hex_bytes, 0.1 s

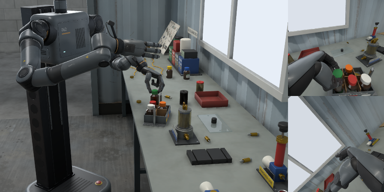R 11 289 1490, 45 22 87, 88 7 -47, 96, tips 17 -13 122, 29 106 123, 6 107 125, -18 107 121. L 56 561 1706, 5 85 -52, -100 2 -5, 25, tips 17 -24 123, 25 -66 125, 6 -65 124, -13 -42 57. Base. Camera 692, 0 33 94, 100 0 0

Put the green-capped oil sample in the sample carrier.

8008008008008008000008008008008008008008008008008008008007E07FE82D800800800E59800800800800800800800800800800800800800800800
